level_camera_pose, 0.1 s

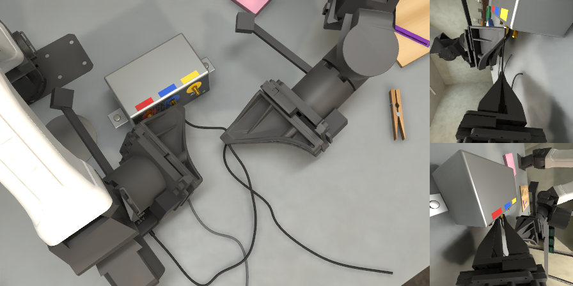R -65 602 228, 62 42 66, 37 -90 22, 8. L 6 601 196, -71 27 -65, 24 96 13, 0. Camera 647, -2 96 30, 100 2 0
R484650307562542566537410522008 L501650299429527435524596513000

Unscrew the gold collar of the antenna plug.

R484651307563542566536410523023
